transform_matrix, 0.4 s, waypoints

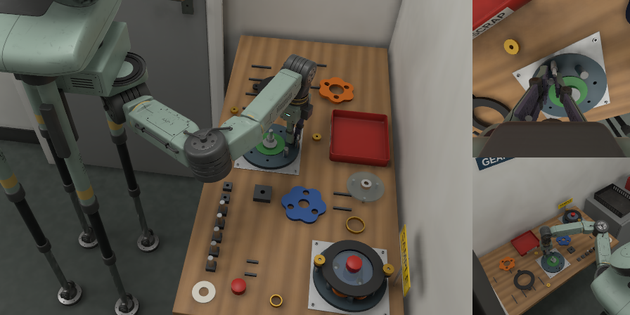R 677 83 50, 0 0 -100, -43 -90 0, 11. Base. Camera 666 -957 1140, -10 65 -76, 99 15 0
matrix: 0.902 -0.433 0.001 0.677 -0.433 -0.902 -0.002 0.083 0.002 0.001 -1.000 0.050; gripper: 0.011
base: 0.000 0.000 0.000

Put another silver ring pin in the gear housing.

matrix: 0.898 -0.439 -0.001 0.677 -0.439 -0.898 -0.008 0.083 0.002 0.008 -1.000 0.049; gripper: 0.026
